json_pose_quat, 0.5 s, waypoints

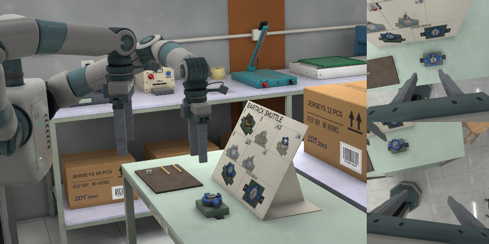R 440 -350 289, 0 0 -100, 0 -100 0, 128. L 619 -94 173, 0 1 -100, 34 -94 -1, 68. Base. Camera 656 -1824 694, -4 97 -23, 100 3 -5
{"right": {"position": [0.440, -0.350, 0.289], "rotation": [0.001, -1.000, 0.000, 0.001], "gripper": 0.128}, "left": {"position": [0.619, -0.094, 0.173], "rotation": [0.003, -0.985, -0.174, 0.000], "gripper": 0.068}, "base": [0.000, 0.000, 0.000]}

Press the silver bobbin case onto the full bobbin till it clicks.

{"done": true}
